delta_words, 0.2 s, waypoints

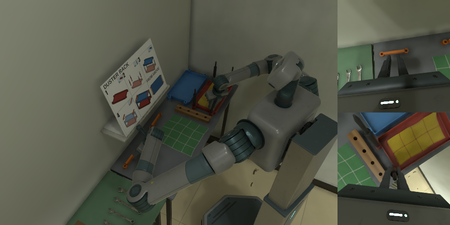R 260 1395 1401, -9 97 24, 94 0 34, 19. L -192 1380 1031, -46 85 24, 47 0 88, 20. Base. Camera 1474, -1 72 69, 100 1 0

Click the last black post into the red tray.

R right 0 tipaway 0 open 23 L away 1 B500500500
